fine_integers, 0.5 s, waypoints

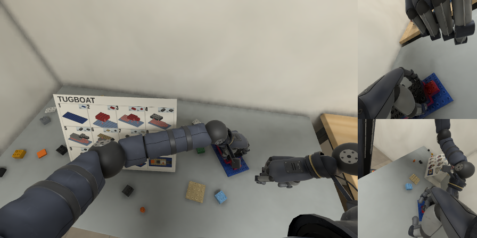R 244 -320 112, 0 0 -100, 27 96 0, 22, tips 17 21 106, 17 72 107, 6 43 74, -10 40 66, -21 39 59. L 388 -265 47, 0 -2 -100, -20 98 -2, 58, tips 14 -11 124, 24 -83 125, 7 -83 125, -10 -43 56, -22 -42 51. Base. Camera 124 -10 667, 60 -8 -79, -13 -99 0
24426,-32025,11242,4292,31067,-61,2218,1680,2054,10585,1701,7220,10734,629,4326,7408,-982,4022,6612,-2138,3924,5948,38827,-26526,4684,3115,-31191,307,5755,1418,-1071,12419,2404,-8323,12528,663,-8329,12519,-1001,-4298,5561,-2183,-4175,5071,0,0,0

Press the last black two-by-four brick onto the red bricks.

24445,-32043,11234,4293,31066,-64,2271,1676,2048,10591,1697,7233,10739,630,4378,7359,-999,3985,6587,-2100,3919,5897,38966,-26684,3211,3114,-31185,278,4303,1703,-4264,11802,2256,-6781,12402,616,-6784,12212,-1034,-4241,5581,-2115,-4096,5124,-2,1,3
